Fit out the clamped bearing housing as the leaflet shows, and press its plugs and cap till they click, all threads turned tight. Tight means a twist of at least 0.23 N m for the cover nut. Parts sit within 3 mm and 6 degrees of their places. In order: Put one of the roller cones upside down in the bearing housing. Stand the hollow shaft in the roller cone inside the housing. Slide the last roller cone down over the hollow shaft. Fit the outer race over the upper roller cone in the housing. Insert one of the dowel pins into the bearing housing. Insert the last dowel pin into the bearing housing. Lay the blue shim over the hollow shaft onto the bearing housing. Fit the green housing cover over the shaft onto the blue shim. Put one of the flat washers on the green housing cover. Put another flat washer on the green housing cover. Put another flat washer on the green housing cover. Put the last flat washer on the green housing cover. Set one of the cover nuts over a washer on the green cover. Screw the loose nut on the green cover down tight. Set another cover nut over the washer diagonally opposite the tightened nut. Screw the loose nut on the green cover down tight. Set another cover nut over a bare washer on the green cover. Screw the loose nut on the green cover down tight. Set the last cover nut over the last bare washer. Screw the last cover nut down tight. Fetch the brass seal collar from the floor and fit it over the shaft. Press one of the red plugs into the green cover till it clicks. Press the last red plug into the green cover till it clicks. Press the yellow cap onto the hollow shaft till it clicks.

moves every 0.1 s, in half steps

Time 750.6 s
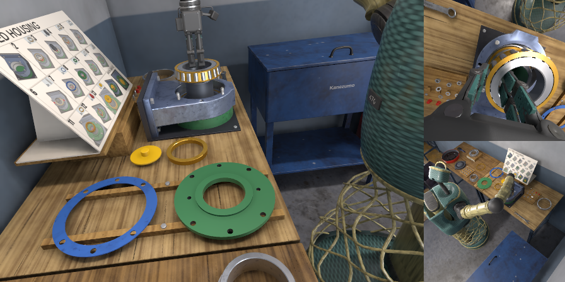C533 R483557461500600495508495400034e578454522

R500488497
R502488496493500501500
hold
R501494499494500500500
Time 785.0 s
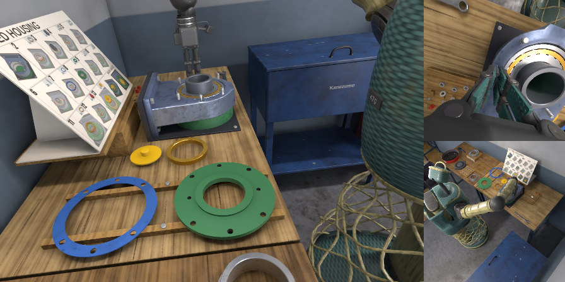C533 R478569470500600501510501401009e572456521

R494504497
R494502500
hold
R496504501
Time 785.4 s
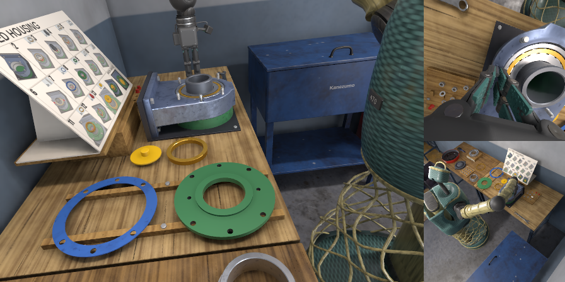C533 R478569470501600500510500400009e572456521

R499504501
R500504503
R501504501
R503504503
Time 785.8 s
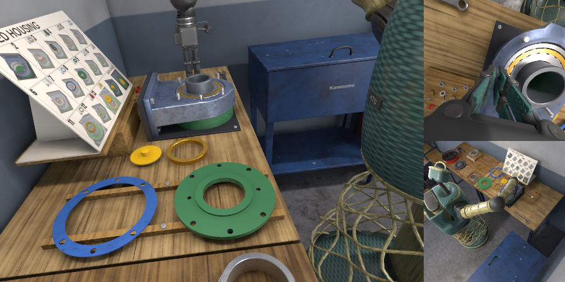C533 R478569470500600500510500400009e572456521

R501504501
R501504501
R503504503501498499500
R504504504
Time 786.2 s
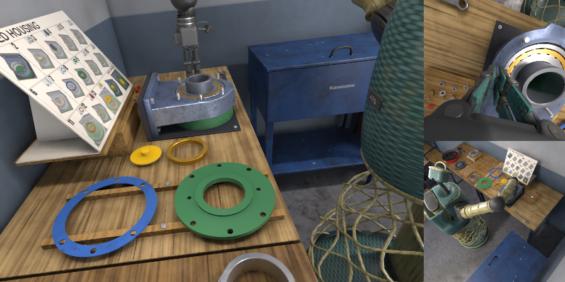C533 R478569471500600500510500401009e573456521

hold
R504506502
R503506500501502499500
R501508499
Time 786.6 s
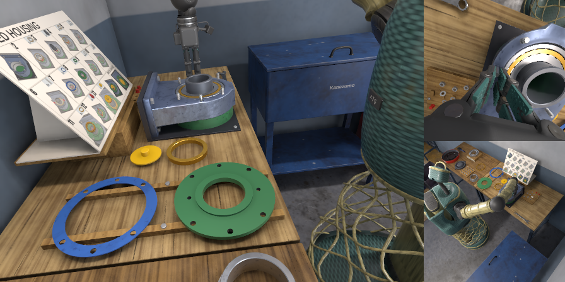C533 R478569471499600500510500400009e573456521

hold
R501506499
R501504501
hold
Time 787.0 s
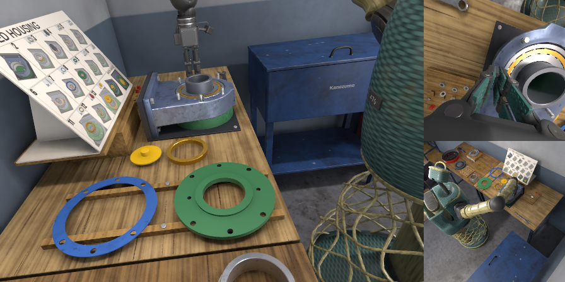C533 R478569471500600500509500400009e573456521

hold
R503504500
R506504500
R507504502
R508506500
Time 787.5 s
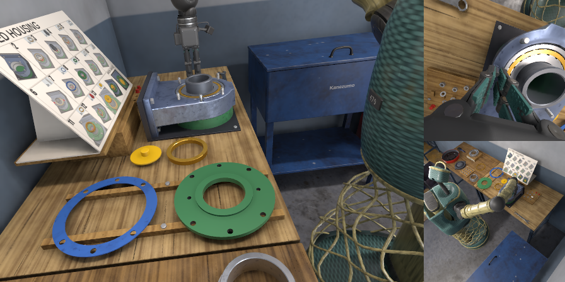C533 R479569471499600500509500400009e573456521

R509504498
R509506498
hold
R503504497
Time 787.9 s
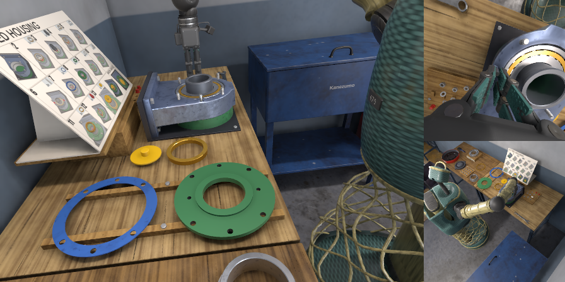C533 R479569471499600500510500400009e573455521

R500504497
R499504499
R497506500
R500504497
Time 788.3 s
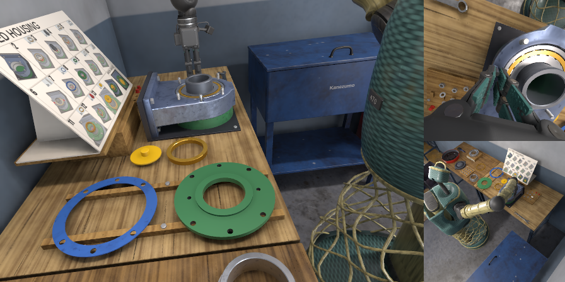C533 R479570471500600500509500400009e573456521

R500504497501498501500
R501504499
hold
hold
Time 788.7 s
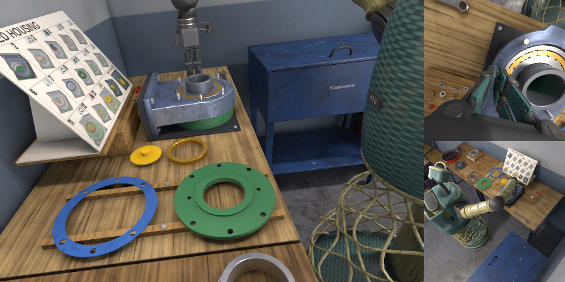C533 R479570471500600501510501401009e573455520

hold
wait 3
R500506497
R502506496
R500504494
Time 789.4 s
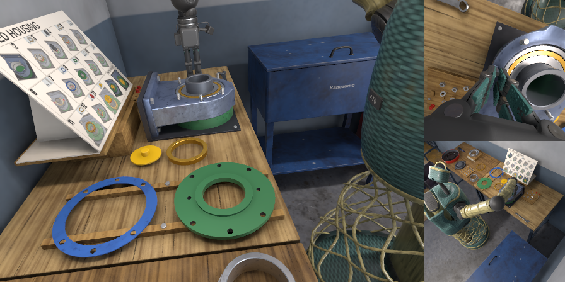C533 R479570470500600501510501401009e572455520

R499504493
R500504492497500500500
R499504490
R499500499500500500500
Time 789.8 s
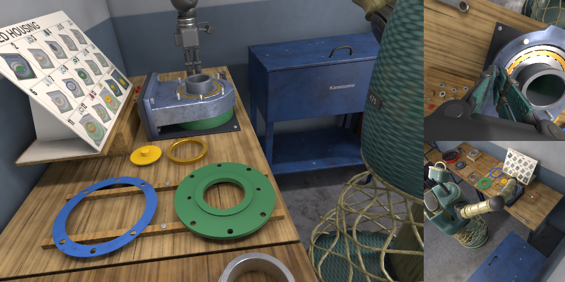C533 R479570470500600501511501401009e572455520

hold
hold
hold
hold
R500504497
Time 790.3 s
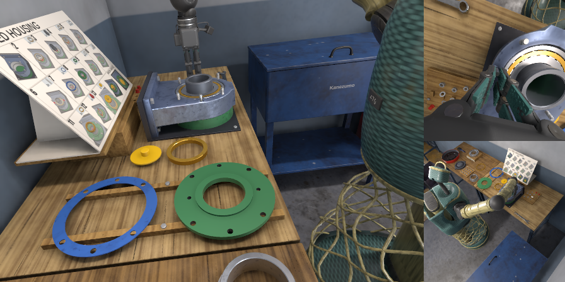C533 R479570470500600502511502401009e572455519

R500510497
R500516497
R499520499
hold
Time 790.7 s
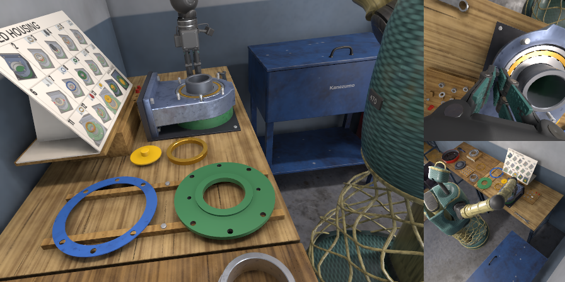C533 R479571470501600502511502401009e571455519

hold
R500512497
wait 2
R500514497
R500518497
R500522497
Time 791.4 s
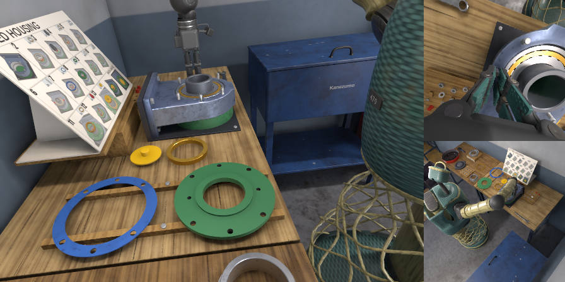C533 R479571470501600502511502401009e571455519

R500522497
R500518497
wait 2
R500508497
R500500497499500501513
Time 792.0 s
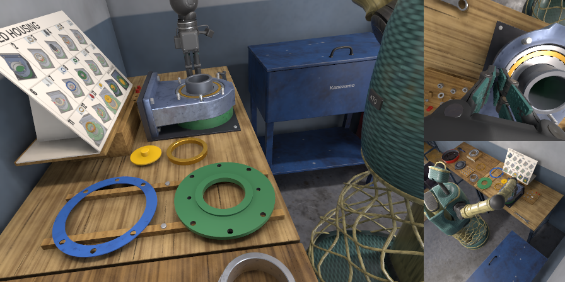C533 R479572470501600502511502401009e571455519

R500498497
hold
hold
hold
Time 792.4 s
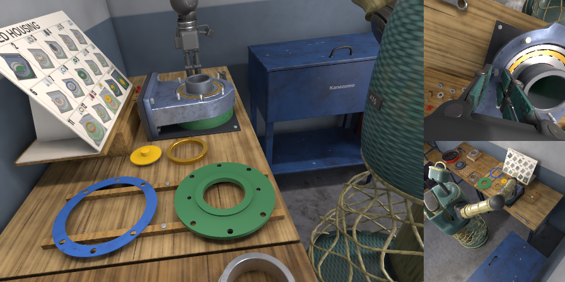C533 R479572470500600502511502401022e571455519

hold
R500478500e510498505
R500456497500500500524e517492504
R499450484500494500500e514488498
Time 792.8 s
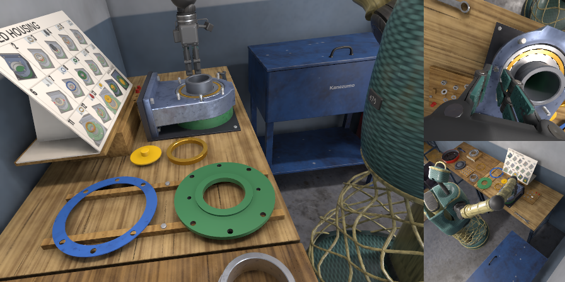C533 R479567470500600501511501401022e573454520

R497456470500484500500e503490492
R491464446500468500500e488492484
R486472420500452500500e468496477
R482484394500444500500e448498464
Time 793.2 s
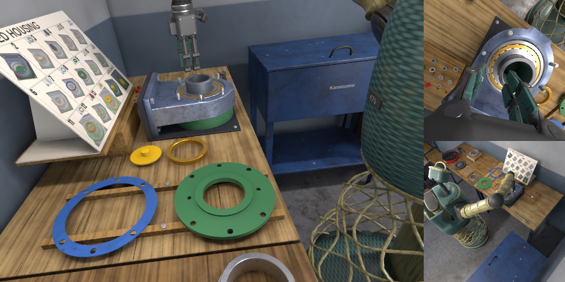C533 R477558456499600501538502408046e571452516

R480496377499444499500e434498452
R479506367499448499500e425500442
R479512367500452500500e423504437
R482518368499454501500e422508433
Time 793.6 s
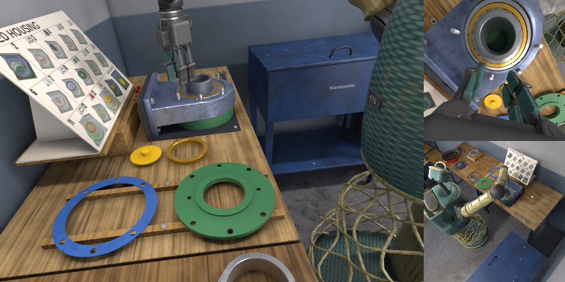C533 R472560428499600502570501429046e555452503

R482522368497458500500e424512429
R479526370497460500500e423516424
R479530370497460500500e423520422
R480532369499460501500e424526417
